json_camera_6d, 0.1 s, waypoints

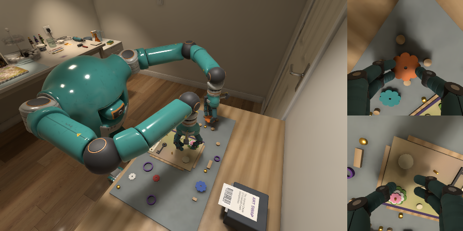R 59 131 709, 3 74 67, -99 -5 10, 29, tips 0 -24 146, 12 23 147, -12 23 147. L 186 6 852, 3 73 68, 16 67 -73, 33, tips 0 26 145, 12 -24 147, -12 -25 147. Base. Camera 641, -3 -74 -67
{"right": {"position": [0.059, 0.131, 0.709], "rotation": [-0.110, 0.671, -0.733, -0.993, -0.052, 0.102], "gripper": 0.029, "thumb": [0.000, -0.024, 0.146], "index": [0.012, 0.023, 0.147], "middle": [-0.012, 0.023, 0.147]}, "left": {"position": [0.186, 0.006, 0.852], "rotation": [0.986, -0.135, 0.098, 0.163, 0.666, -0.728], "gripper": 0.033, "thumb": [0.000, 0.026, 0.145], "index": [0.012, -0.024, 0.147], "middle": [-0.012, -0.025, 0.147]}, "base": [0.000, 0.000, 0.000]}

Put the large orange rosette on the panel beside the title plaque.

{"right": {"position": [-0.002, 0.182, 0.644], "rotation": [-0.417, 0.620, -0.665, -0.908, -0.263, 0.326], "gripper": 0.029, "thumb": [0.000, -0.024, 0.146], "index": [0.012, 0.023, 0.147], "middle": [-0.012, 0.023, 0.147]}, "left": {"position": [0.093, 0.024, 0.822], "rotation": [0.984, -0.140, 0.107, 0.173, 0.660, -0.731], "gripper": 0.018, "thumb": [0.000, 0.021, 0.144], "index": [0.012, -0.022, 0.145], "middle": [-0.012, -0.021, 0.146]}, "base": [0.000, 0.000, 0.000]}
